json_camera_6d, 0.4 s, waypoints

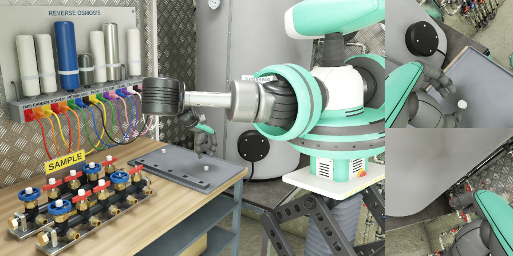R 551 -259 1385, -1 95 31, -13 -31 94, 96, tips 15 -12 123, 21 106 124, 4 106 125, -13 107 122, -28 104 102. L 48 95 1333, -1 95 31, -79 19 -59, 30, tips 15 -24 125, 24 -69 126, 6 -69 125, -10 -40 66, -21 -39 59. Base. Camera 597, 1 -95 -32
{"right": {"position": [0.551, -0.259, 1.385], "rotation": [-0.991, 0.035, -0.126, -0.131, -0.311, 0.941], "gripper": 0.096, "thumb": [0.015, -0.012, 0.123], "index": [0.021, 0.106, 0.124], "middle": [0.004, 0.106, 0.125], "ring": [-0.013, 0.107, 0.122], "little": [-0.028, 0.104, 0.102]}, "left": {"position": [0.048, 0.095, 1.333], "rotation": [0.614, 0.253, -0.747, -0.789, 0.187, -0.585], "gripper": 0.030, "thumb": [0.015, -0.024, 0.125], "index": [0.024, -0.069, 0.126], "middle": [0.006, -0.069, 0.125], "ring": [-0.010, -0.040, 0.066], "little": [-0.021, -0.039, 0.059]}, "base": [0.000, 0.000, 0.000]}

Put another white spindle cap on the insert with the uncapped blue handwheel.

{"right": {"position": [0.550, -0.259, 1.384], "rotation": [-0.991, 0.034, -0.127, -0.131, -0.311, 0.941], "gripper": 0.096, "thumb": [0.015, -0.012, 0.123], "index": [0.021, 0.106, 0.124], "middle": [0.004, 0.106, 0.125], "ring": [-0.013, 0.107, 0.122], "little": [-0.028, 0.104, 0.102]}, "left": {"position": [0.058, 0.111, 1.351], "rotation": [0.602, 0.263, -0.754, -0.799, 0.185, -0.573], "gripper": 0.029, "thumb": [0.015, -0.024, 0.125], "index": [0.024, -0.069, 0.125], "middle": [0.006, -0.069, 0.125], "ring": [-0.010, -0.040, 0.066], "little": [-0.021, -0.039, 0.059]}, "base": [0.000, 0.000, 0.000]}
